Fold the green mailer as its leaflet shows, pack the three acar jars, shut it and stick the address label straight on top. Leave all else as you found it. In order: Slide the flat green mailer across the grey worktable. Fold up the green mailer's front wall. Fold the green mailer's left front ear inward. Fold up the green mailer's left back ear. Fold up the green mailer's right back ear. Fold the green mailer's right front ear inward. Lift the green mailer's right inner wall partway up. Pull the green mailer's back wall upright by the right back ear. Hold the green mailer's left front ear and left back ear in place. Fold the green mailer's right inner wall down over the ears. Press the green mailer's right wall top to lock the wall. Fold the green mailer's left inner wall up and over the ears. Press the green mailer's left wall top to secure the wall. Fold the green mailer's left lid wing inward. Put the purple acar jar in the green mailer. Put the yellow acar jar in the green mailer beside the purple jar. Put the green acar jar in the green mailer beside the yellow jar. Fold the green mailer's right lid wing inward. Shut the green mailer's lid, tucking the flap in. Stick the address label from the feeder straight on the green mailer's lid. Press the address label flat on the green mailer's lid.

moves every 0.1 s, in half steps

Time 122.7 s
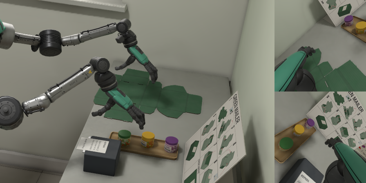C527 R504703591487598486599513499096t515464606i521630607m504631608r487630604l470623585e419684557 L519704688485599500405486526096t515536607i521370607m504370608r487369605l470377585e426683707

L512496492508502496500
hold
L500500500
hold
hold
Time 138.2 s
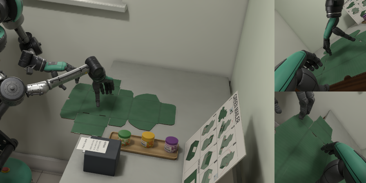C527 R486734690518598497513500599096t515484622i521609623m504611624r487611620l473605602e405704629 L448730711559581504419559495050t515486625i521421625m504420625r488420622l473418609e388726791

R502534504l499504498
R499526502l499503498
R498520499l500501499
R500518500
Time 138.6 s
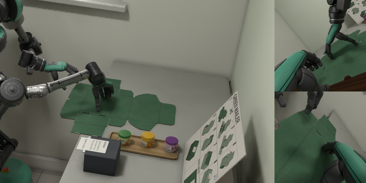C527 R486740690520598498511500599096t515482620i521612621m504612622r487613618l472609599e404706630 L448730711559581504419559495050t515486625i521421625m504420625r488420622l473418609e388726791

hold
Ri500499500
R501514498t501501500
Rm501501500
R500514497
hold
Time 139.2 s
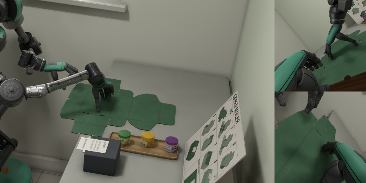C527 R486740690520598499511499599096t515481619i521612620m504612621r487613618l472610598e404706630 L448730711559581504419559495050t515486625i521421625m504420625r488420622l473418609e388726791

Rt501502501m500501501
Ri499499501 L504500501
hold
Rm501502501
R501514498497500503500
Rt502503501
